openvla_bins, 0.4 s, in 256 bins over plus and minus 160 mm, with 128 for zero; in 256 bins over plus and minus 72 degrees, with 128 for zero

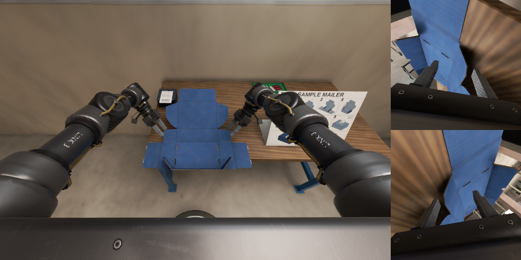R 195 4 796, -56 74 36, 0 44 -90, 70. L -179 5 797, 55 75 36, 1 -43 90, 71. Base. Head 0 54. Camera 712, 0 -59 -81

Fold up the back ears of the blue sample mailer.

120 139 134 128 128 128 163 136 140 134 128 128 128 165 128 128 128 128 128
